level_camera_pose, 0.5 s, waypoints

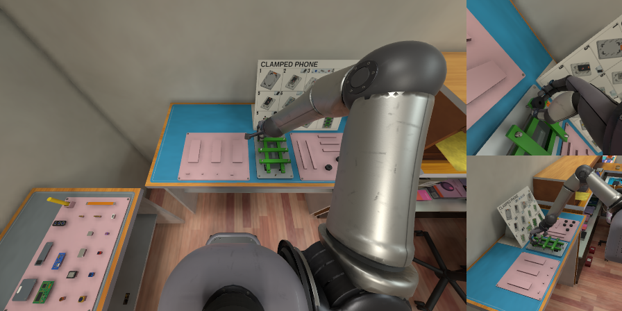R 119 546 423, 0 100 -1, 0 1 100, 24, tips 12 21 105, 20 59 105, 6 58 105, -9 36 47. Base. Head 0 59. Camera 603, 0 86 52, 100 0 0
R530636356500600499500501600024t500500500i500500500m500500500r500500500 B500500500 E500500

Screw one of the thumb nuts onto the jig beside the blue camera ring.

R530636356500600500408500538029t501496500m500502500r500499504
